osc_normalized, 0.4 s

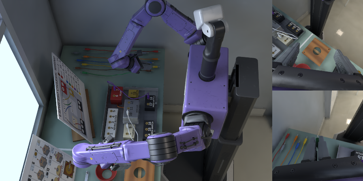R 329 -245 139, -68 -40 -61, -51 86 1, 10. L 361 324 249, -59 -39 -70, -55 83 0, 94. Base. Camera 165 906 1624, 11 -55 -83, -99 -15 -3

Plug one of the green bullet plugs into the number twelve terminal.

[0.062, 0.268, 0.248, 0.286, -0.278, 0.551, 0.99, 0.000, 0.000, 0.000, 0.000, 0.000, 0.000, -1.00, 0.000, 0.000, 0.000]
